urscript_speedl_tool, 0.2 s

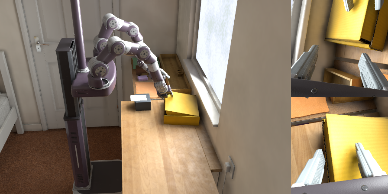R 156 1100 1846, 28 76 59, 95 -30 -7, 59. L 143 1051 1975, 74 50 -44, -56 83 -1, 76. Base. Camera 1209, 0 51 86, 100 0 0

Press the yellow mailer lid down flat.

speedl(in_tool([-0.005, -0.008, 0.010, 0.21, -0.05, 0.14]), a=5) # right
rq_move(82) # right
speedl(in_tool([0.000, 0.000, 0.000, 0.00, 0.00, 0.00]), a=5) # left
rq_move(48) # left
set_base([0.000, 0.000, 0.00])
